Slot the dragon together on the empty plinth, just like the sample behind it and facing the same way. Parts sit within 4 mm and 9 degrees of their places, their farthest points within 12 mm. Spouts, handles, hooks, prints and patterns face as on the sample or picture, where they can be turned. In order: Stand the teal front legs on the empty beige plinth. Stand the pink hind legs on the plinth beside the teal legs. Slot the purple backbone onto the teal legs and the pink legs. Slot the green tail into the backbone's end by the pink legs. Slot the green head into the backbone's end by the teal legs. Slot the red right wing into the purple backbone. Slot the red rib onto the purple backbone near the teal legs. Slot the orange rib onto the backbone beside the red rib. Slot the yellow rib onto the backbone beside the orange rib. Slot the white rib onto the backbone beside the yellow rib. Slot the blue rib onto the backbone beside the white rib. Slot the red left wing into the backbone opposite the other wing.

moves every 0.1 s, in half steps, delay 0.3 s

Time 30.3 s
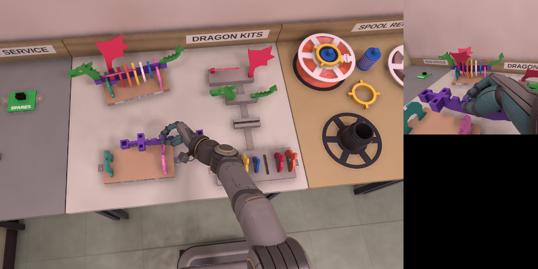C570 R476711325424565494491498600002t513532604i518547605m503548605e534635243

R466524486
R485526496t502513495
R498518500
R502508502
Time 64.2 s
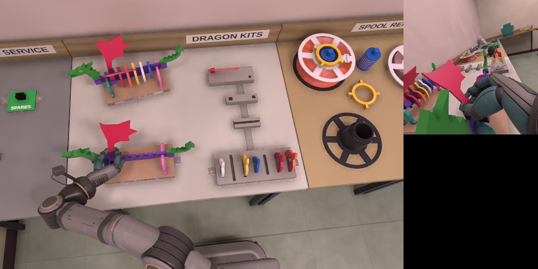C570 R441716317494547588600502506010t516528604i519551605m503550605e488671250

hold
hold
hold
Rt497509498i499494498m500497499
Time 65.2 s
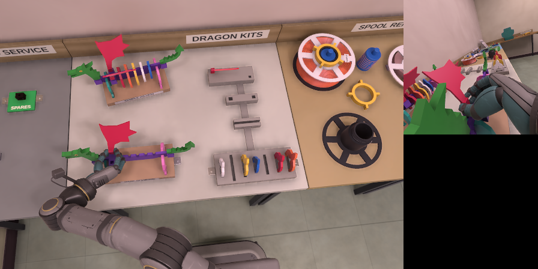C570 R441717317496545589600497506011t516526604i519551605m504550605e487673249

R545466470496500500500t500499500
R579476484494500501500t499500500i500501500m500502500
R606486495494500501500t498499500i499501500m500502500
R625494503492500499500
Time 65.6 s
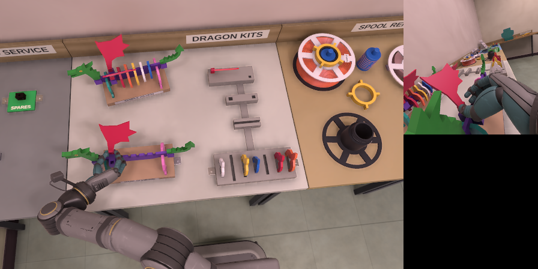C570 R442714313496546589600497506016t516525604i519554605m504553605e489668249

R632496506492500499500t498499500
R634498508492500499500
R634500508492500501500
R634500508492500501500
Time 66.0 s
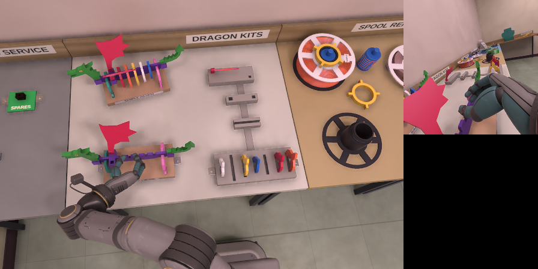C570 R458711311495548587600497507018t514524604i518555605m504555605e500653249

R634500506492500501500
R634498506492500499500
R634498506492500499500
R634498508492500499500
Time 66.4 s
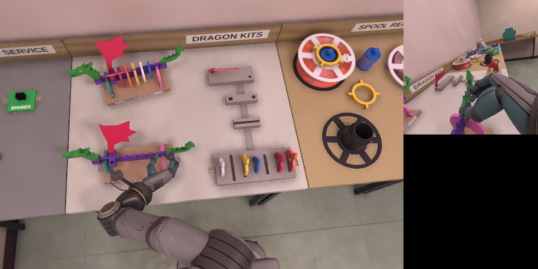C570 R478711312495552585600498508019t513524604i518555605m504555605e515641245

R634500508492500501500
R634500508492500501500
R632500508492498501500
R632498508492498499500
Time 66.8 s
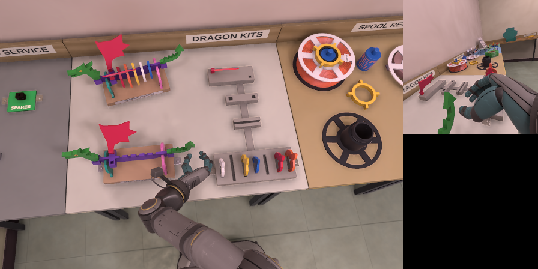C570 R504711313494556583600498509019t513524604i518555605m504555605e526633236

R632498506492500499500
R634498506492500499500
R634500506492500501500
R632502508494500501500
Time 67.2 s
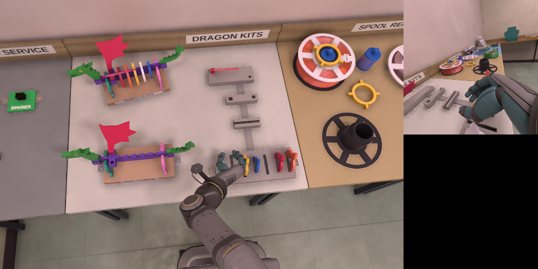C570 R527711314493560580600499510019t513523604i518555605m504555605e534630226

R626506507494500501500
R605520505494500499500
R581534504494498499500
R547544504
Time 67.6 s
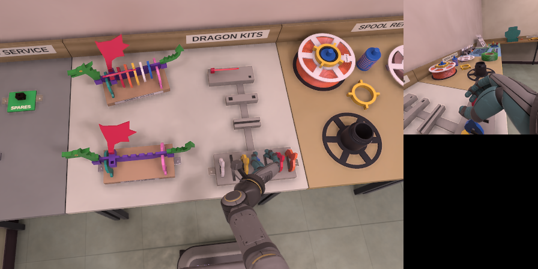C570 R548711315492563577599500510019t513523604i518555605m504555605e537629220

R521546504498500500500
R504542501
R500536500
R500524500
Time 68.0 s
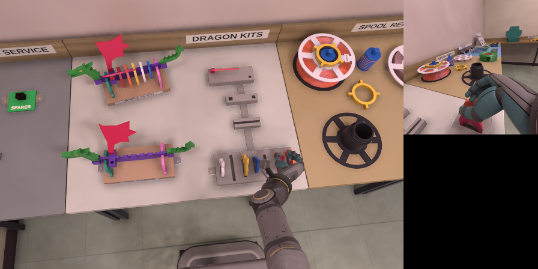C570 R566716316492566575599500511019t513523604i518555605m504555605e539629224

hold
hold
hold
hold
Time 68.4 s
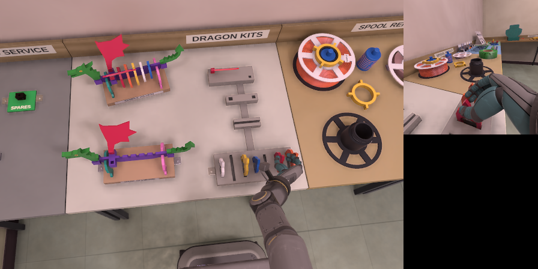C570 R567723316492566575599500511019t513523604i518555605m504555605e540630231

hold
R500500502
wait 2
R500502502t500503500i500495500m500496500
R500504500
R500506500t500503501i500495500m500496501
Rt499503501i500495500m500496501
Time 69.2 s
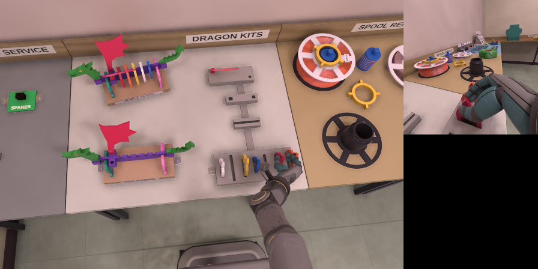C570 R567723316492566575599500511019t513524604i518555605m504555605e540630231

R500502502t499503500i500495500m500495500
Rt500505500i500495500m500494500
R500500502t500505500i500494500m500494500
Rt500501500i500495500m500495500
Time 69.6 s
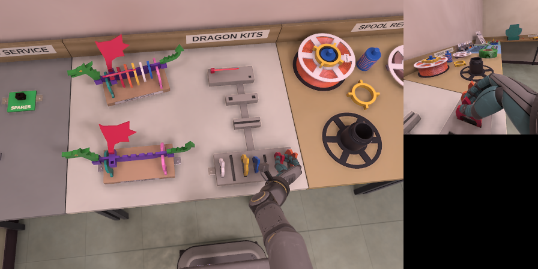C570 R567724316492566575599500511011t513527605i518550605m504551606e540631232

Rt501505498i499496498m500499498
Rt501511496i499494497m500498498
Rt502516494i499494496m500497497
R500498502
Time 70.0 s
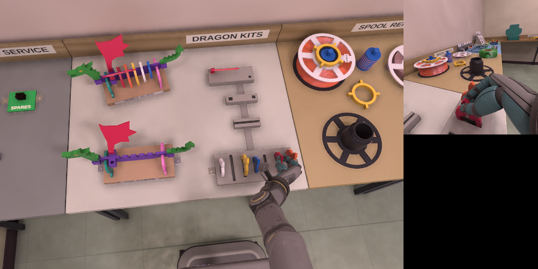C570 R567724316492566575599500511004t513528605i518544606m504545606e540631232

R500484500i499491496m500495497
R500464500t501513496
R494436499498500500500
R484416498
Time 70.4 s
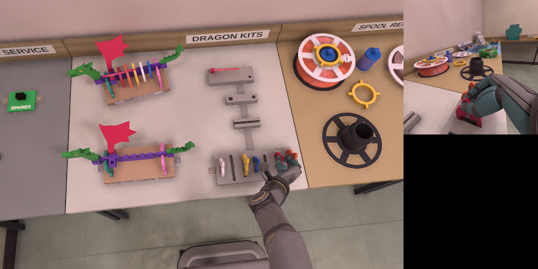C570 R567724316492566575599500511002t513531604i517545605m503546605e540631232

R457406495
R429412493500500498500
R400434488
R381458484
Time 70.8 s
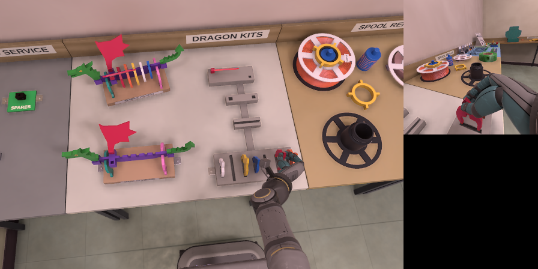C570 R565713316492567574599500511002t512530604i517545605m503546605e539629223

R373476481498502500500
R369486482
R369490484
R369492484498500500500
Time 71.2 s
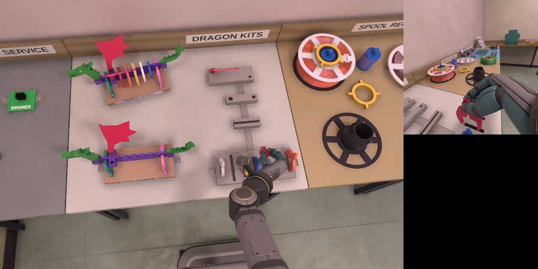C570 R547701313493567574599499510002t512531604i517545605m503546605e538629211

R367490484
R367490484
R368490488
R368490490
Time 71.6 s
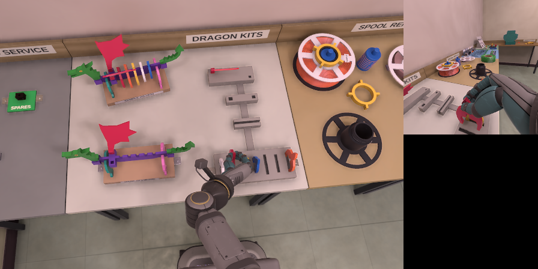C570 R527699310494567574600499509002t512531604i517545605m503546605e536629214

R369490496500500500500
R367490500
R368490508
R369492516498500500500
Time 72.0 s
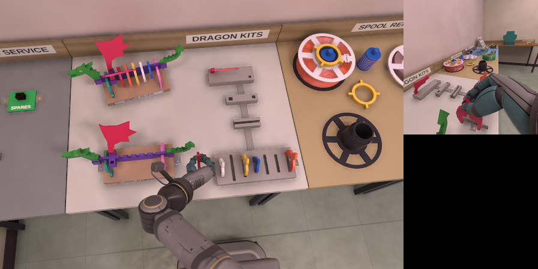C570 R501697307494568573600499509002t512531604i517545605m503546605e531629224

R372496524
R372502528t500513495m501496499
R380516527500500500500
R392532523
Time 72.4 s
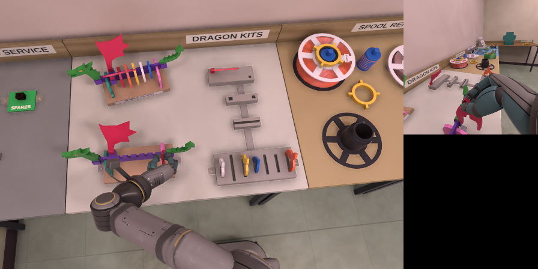C570 R477696309495568573600498509002t512531604i517545605m503546605e521635238

R411546517502500500500
R429550513502500500500m500494497
R451542508
R466530506
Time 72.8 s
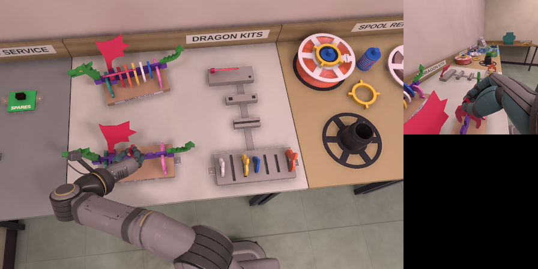C570 R456700313496569572600498508002t512531604i517545605m504546606e505648248

R484516504
hold
hold
hold
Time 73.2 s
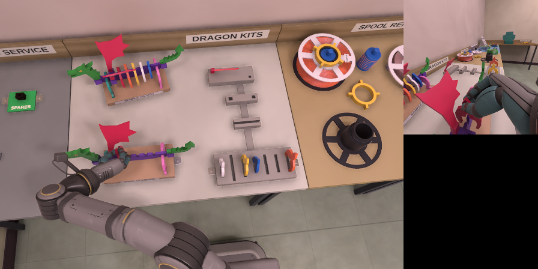C570 R447707314496569573600497508002t512531604i517545605m504546605e496659251

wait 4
R502500502496502502500
R504504503495504507500
R504510503
R504516501
